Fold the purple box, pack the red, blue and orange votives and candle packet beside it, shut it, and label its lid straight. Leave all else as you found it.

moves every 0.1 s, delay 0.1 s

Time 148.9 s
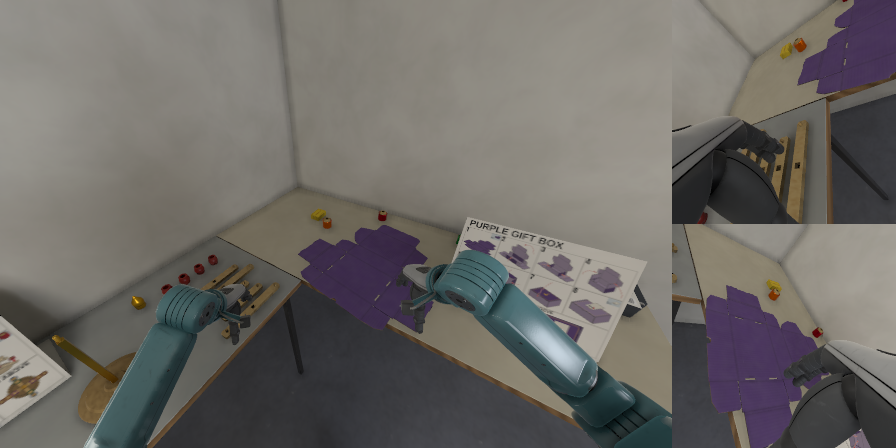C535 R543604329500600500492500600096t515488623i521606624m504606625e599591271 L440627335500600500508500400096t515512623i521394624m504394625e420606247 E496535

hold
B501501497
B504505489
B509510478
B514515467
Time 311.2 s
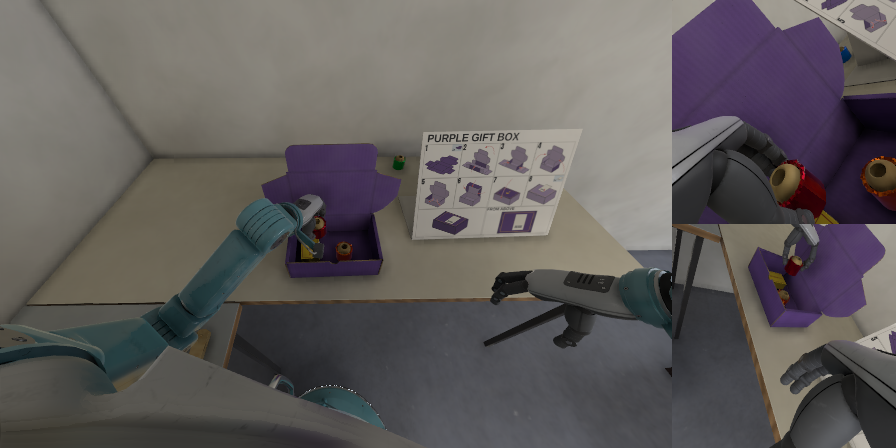C550 R582592284508599489439514578080t515500625i521594625m504594626e633544211 L492607345507597523470524408039t515482624i521426625m504429626e429601276 E517550

L504536501
L500535500i501506499m500503499
L499528499t501492499i501505499m499502499
L499520499
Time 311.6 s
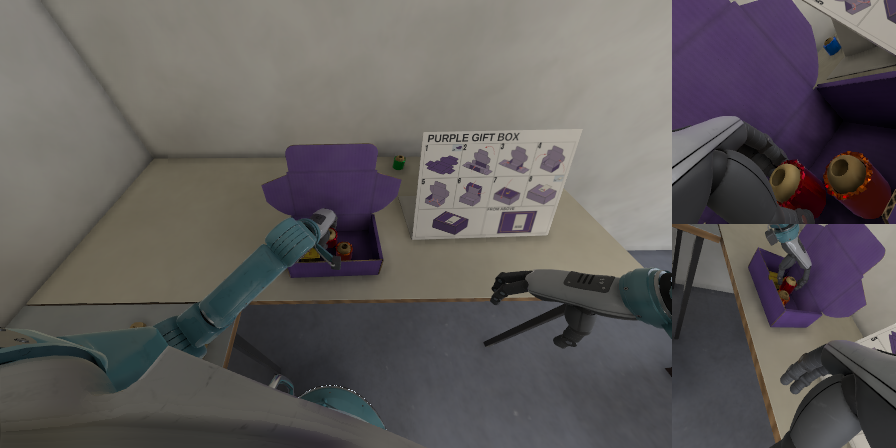C550 R582592284508599489439514578080t515500625i521594625m504594626e633544211 L495621346508597523471524407039t515482624i521426626m504429626e428603270 E517550

L499511500
hold
Lt501491499i499506499m501502500
Li499507499
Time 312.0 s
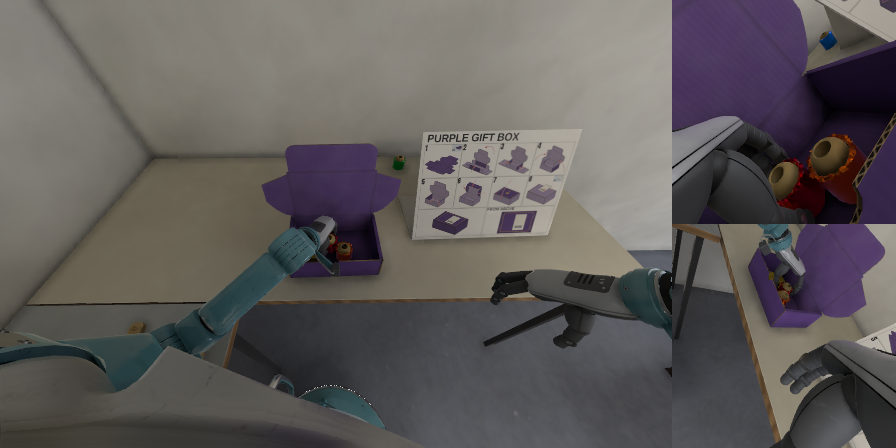C549 R582592284508599489439514578080t515500625i521594625m504594626e633544211 L495624346508597523471525408039t516481624i522425625m503429625e428603269 E517550

Lt501490499i499508499
Lt501493499i500506499
L500502500500499501500t500499500i500501500m500501500
Lt500501500i500499500m500499500
Lt500502500i500499500m500498500
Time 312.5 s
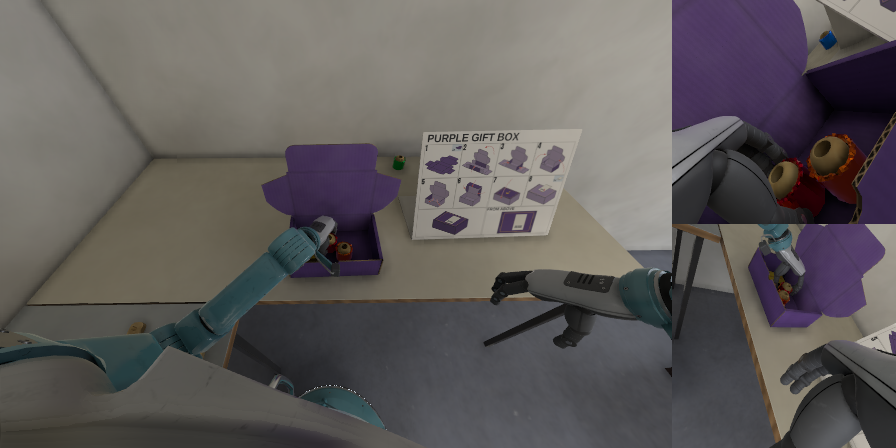C549 R582592284508599489439514578080t515500625i521594625m504594626e633544211 L495625346507597523471524407040t515481624i522424626m504429626e428603269 E517550

Lt500502500i500498500m500498500
Lt500503500i500498500m500497500
Lt500505500i500495500m500493500
Lt500503500i499497500m500493499
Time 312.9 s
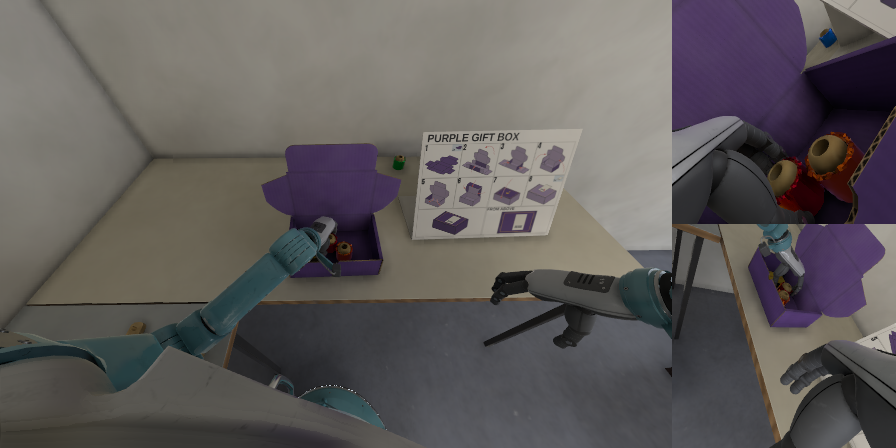C549 R582592284508599489439514578080t515500625i521594625m504594626e633544211 L495625346507597523471524407045t515484624i522422626m504426626e428603269 E517550

Li499499500
hold
L500495500
L500483499
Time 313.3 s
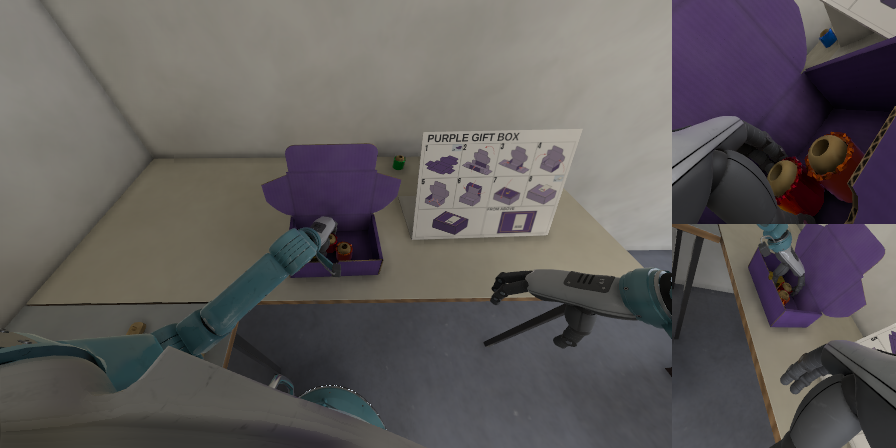C549 R582592284508599489439514578080t515500625i521594625m504594626e633544211 L495625346507597523471524407052t515486624i521420626m504420625e428603269 E517550

L499469495e500497510
L498458487e500496511
L497458483
L498474488
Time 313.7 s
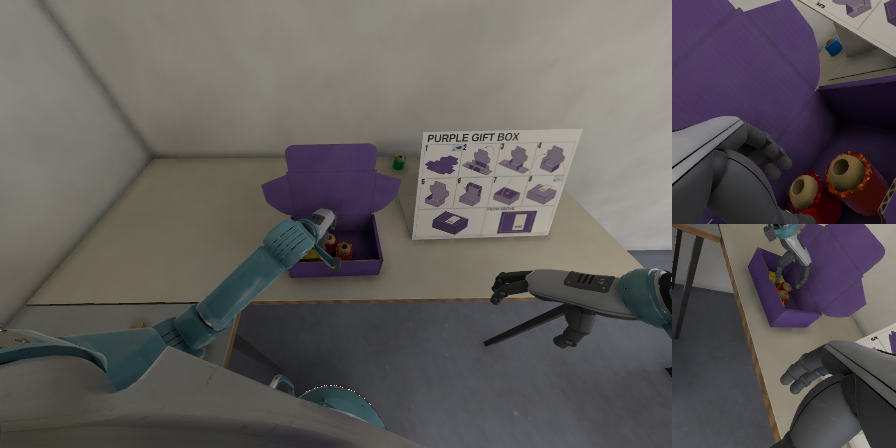C550 R582592284508599489439514578080t515500625i521594625m504594626e633544211 L494613343507597523471525407052t515486624i521420626m504419625e428603272 E517550

L500491496
hold
hold
hold
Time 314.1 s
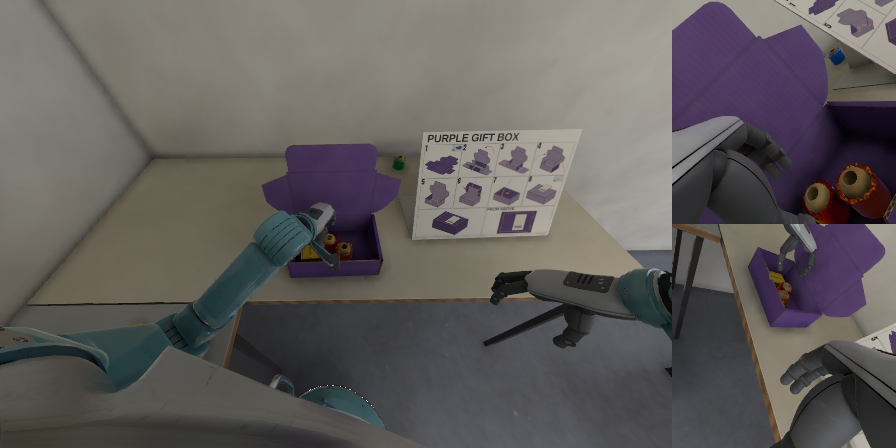C549 R582592284508599489439514578080t515500625i521594625m504594626e633544211 L494607340507597523471524407052t515486624i521420626m504419625e429602274 E517550

hold
hold
L500500501
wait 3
Le495498504
Le483490517
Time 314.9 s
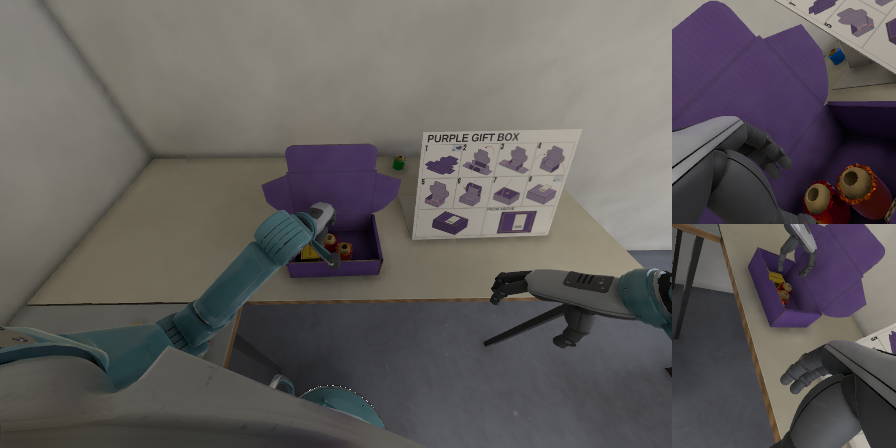C549 R582592284508599489439514578080t515500625i521594625m504594626e633544211 L494607341507597523471524407052t515486624i521420626m504419625e429602274 E517550

Le472481529
L500500500e470475535
Le473472534
Le477470533
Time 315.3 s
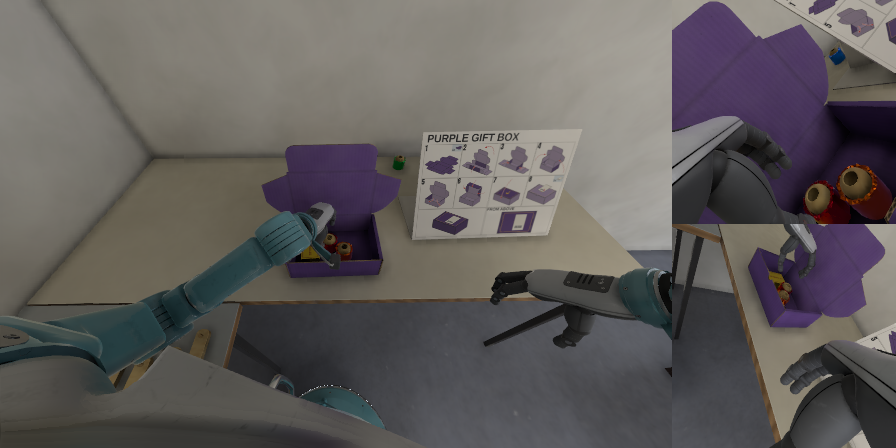C550 R582592284508599489439514578080t515500625i521594625m504594626e633544211 L494607341507597524471525407052t515486624i521420626m504419625e420596284 E517550

Le481468531
Le484467529
Le487467527
Le491467526
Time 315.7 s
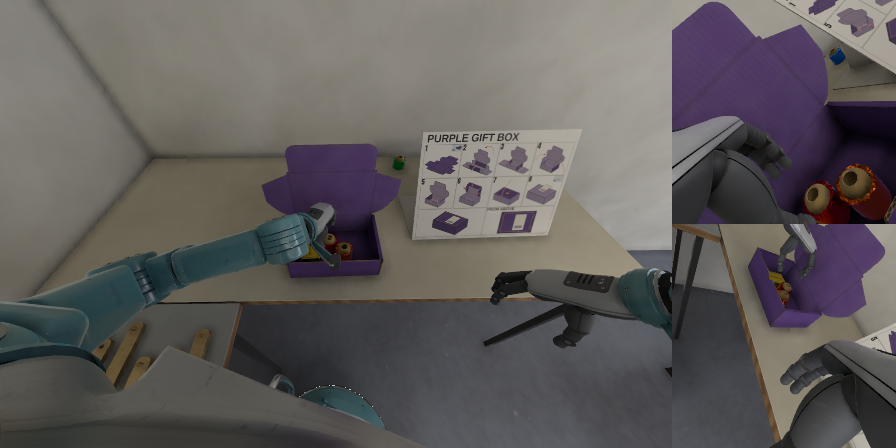C550 R582592284508599489439514578080t515500625i521594625m504594626e633544211 L494607341507597524471525407052t515486624i521420626m504419625e412583297 E517550

Le493467524
L500500500e496466523
Le498466521
Le501467519
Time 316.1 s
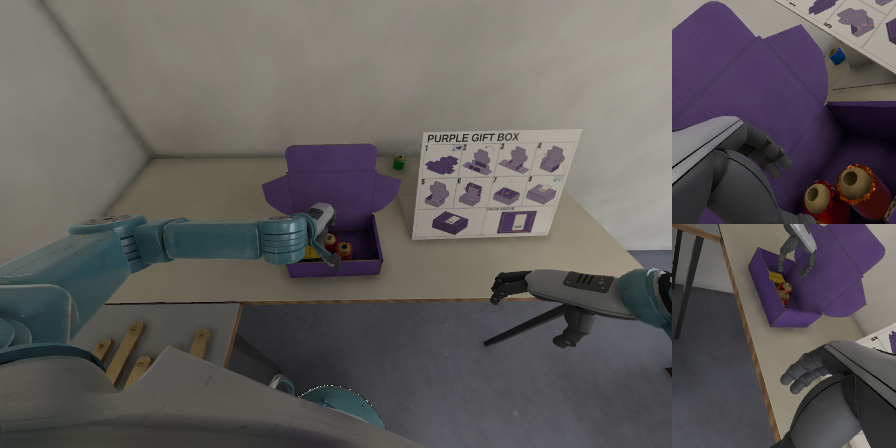C549 R582592284508599489439514578080t515500625i521594625m504594626e633544211 L494607341507597524471525407052t515486624i521420626m504419625e410565309 E517550

Le503468517
Le505466517
Le507465516
Le509465515
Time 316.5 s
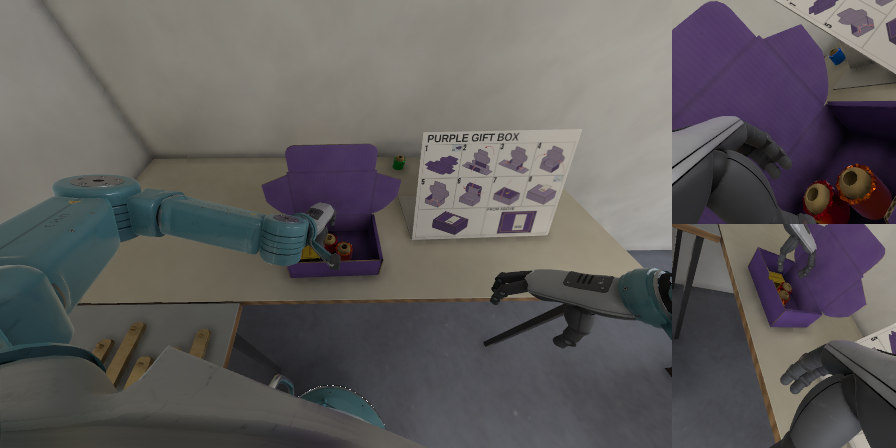C549 R582592284508599489439514578080t515500625i521594625m504594626e633544211 L494607341507597524471525407052t515486624i521420626m504419625e411555315 E517550

Le512465513
Le513466512
Le509477507
hold
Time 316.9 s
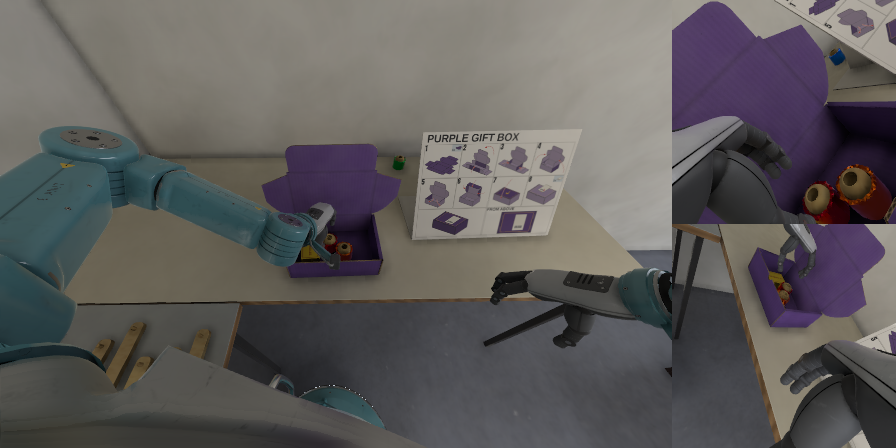C549 R582592284508599489439514578080t515500625i521594625m504594626e633544211 L494607341507597524471525407052t515486624i521420626m504419625e417539321 E517550

hold
hold
L500500500
L499499500t500502500i500499500m501499500
L491488497499501500500t500507500i500493500m501493500
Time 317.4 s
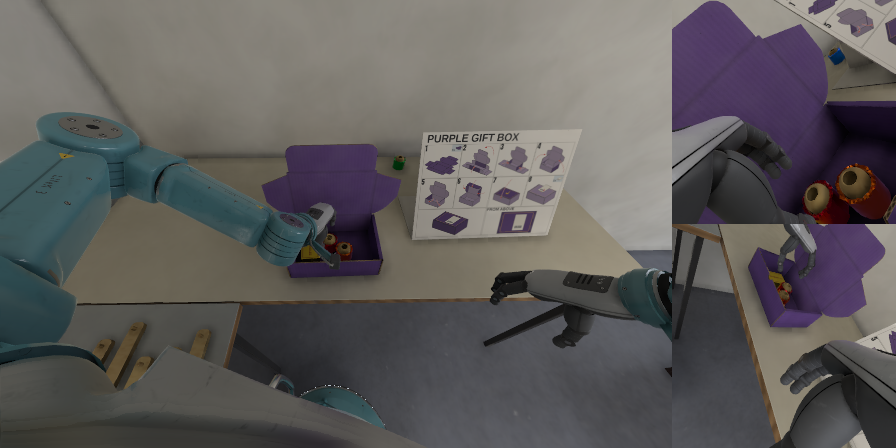C550 R582592284508599489439514578080t515500625i521594625m504594626e633544211 L494607341507597523471524407052t515486624i521420626m504419625e417539321 E517550

L479474493498502500500t500512500i500489500m500489500
L464476492497504501500t500510500e456478479
L452488495495506503500
L446496498494507503500m500498500
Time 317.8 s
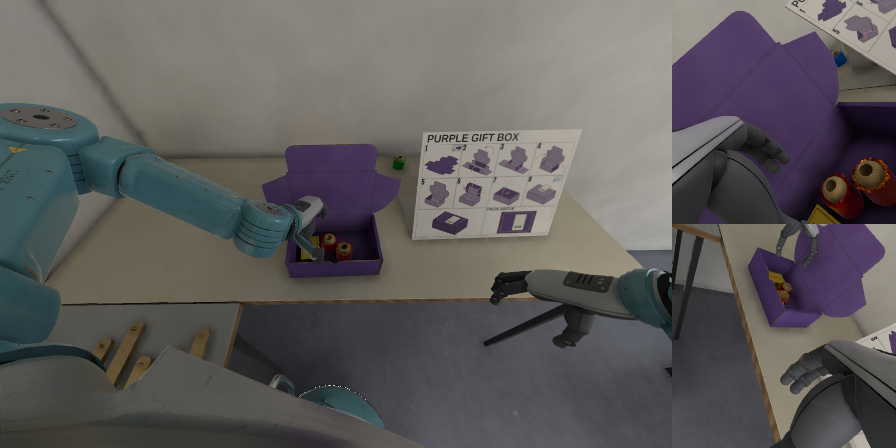C549 R582592284508599489439514578080t515500625i521594625m504594626e633544211 L486600338507598521468522408071t515496624i521410626m504410625e406533316 E517550

L445497498493507503500
L446497497493508503500
L446497497493508503500
L446498500494507503500
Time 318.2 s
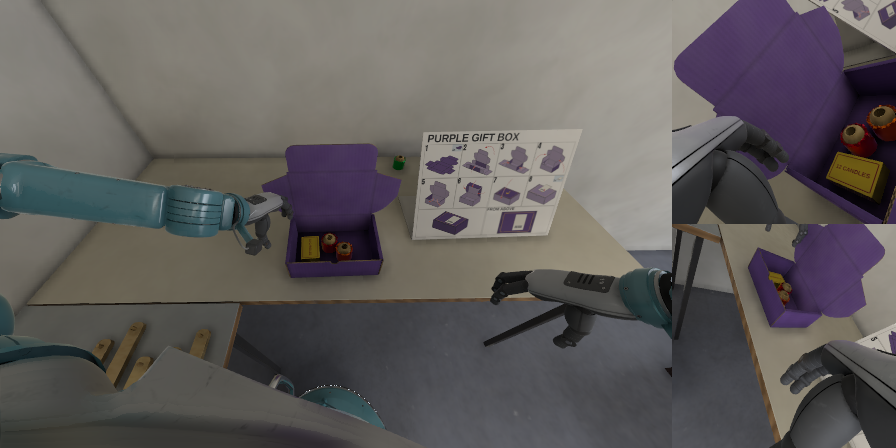C549 R582592284508599489439514578080t515500625i521594625m504594626e633544211 L460598337504599510456511411075t515498624i521409626m504408625e377532288 E517550

L447499504494507503500
L450500510495507503500
L452501515495507503500
L454503521496507503500
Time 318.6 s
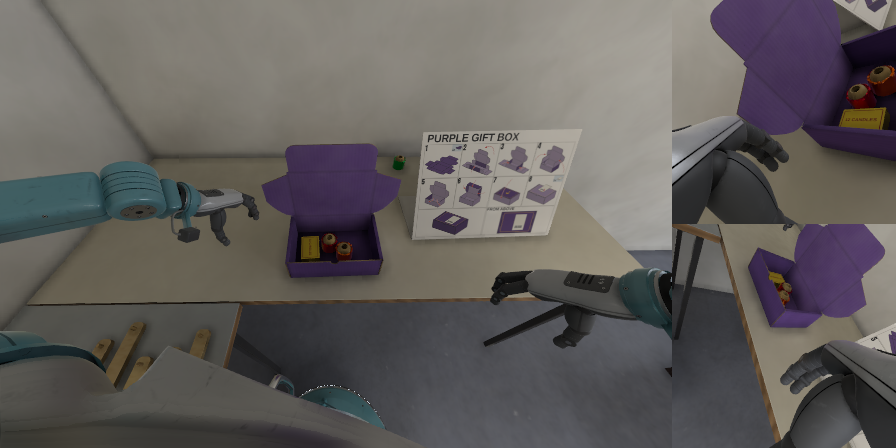C549 R582592284508599489439514578080t515500625i521594625m504594626e633544211 L441597338502600502449503414075t515498624i521409626m504408625e371535272 E517550

L456504526498507502500
L459506532498506502500
L460507536498506502500
L461507538499506502500
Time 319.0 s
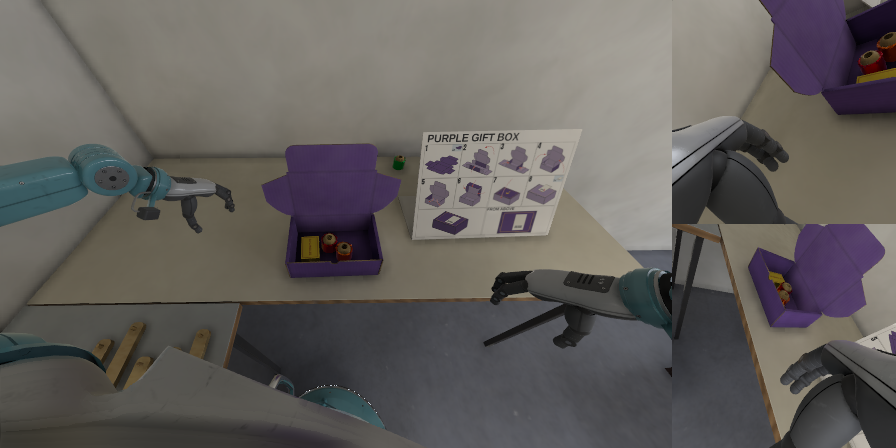C549 R582592284508599489439514578080t515500625i521594625m504594626e633544211 L422599348499600498441498419075t515498624i521409626m504408625e370535271 E517550

L461507538499506502500
L461507538498506502500
L462507538499505502500
L474504527500504502500
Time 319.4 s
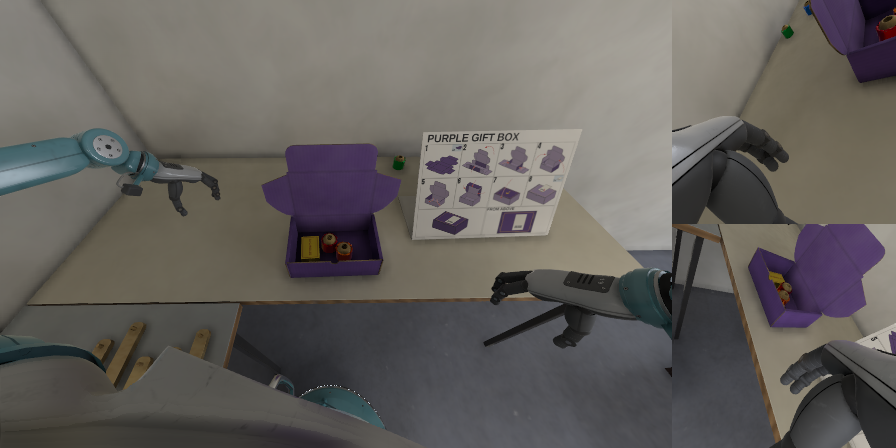C549 R582592284508599489439514578080t515500625i521594625m504594626e633544211 L406602364497600495434494425075t515498624i521409626m504408625e375533283 E517550

L488502511
L497500502
hold
hold
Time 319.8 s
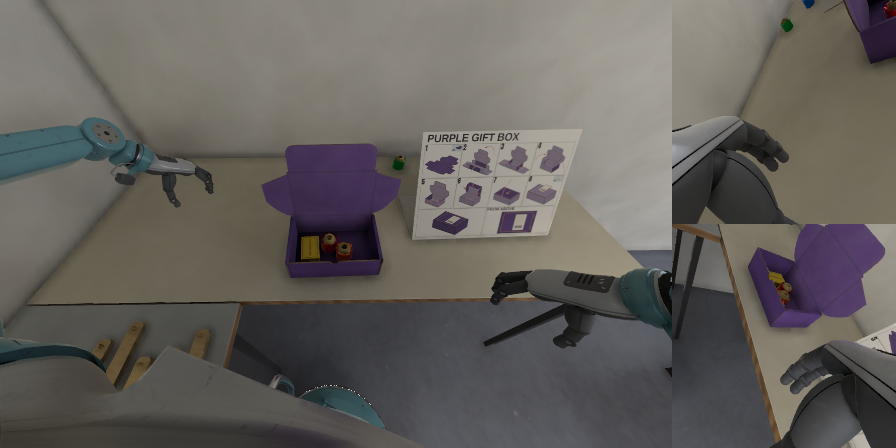C549 R582592284508599489439514578080t515500625i521594625m504594626e633544211 L399603371495600495432493427075t515498624i521409626m504408625e379533290 E517550

B501500498
B504500492
B509499482
B514498471
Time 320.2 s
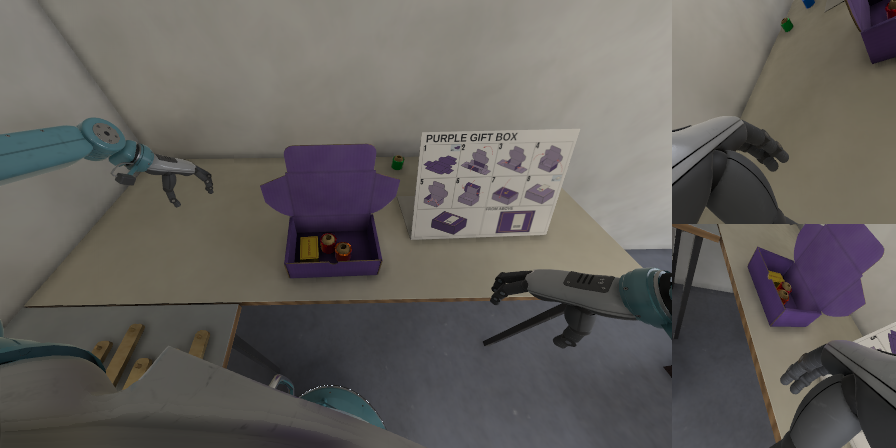C549 R582592284508599489439514578080t515500625i521594625m504594626e633544211 L399603371495600495432493427075t515498624i521409626m504408625e380533292 E517550

B519497461
B523496452
B527496444
B531495437
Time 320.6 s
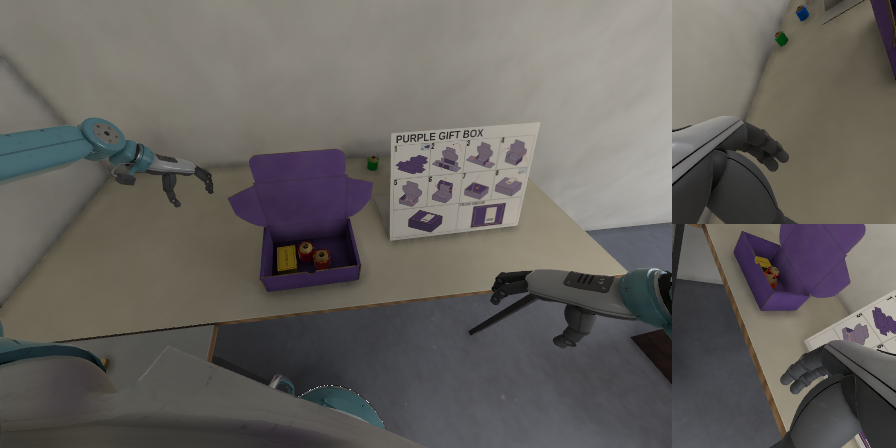C549 R582592284508599489439514578080t515500625i521594625m504594626e633544210 L399603371495600495432493427075t515498624i521409626m504408625e381533294 E517550

B533494431
B535494427
B536494424
B537493423
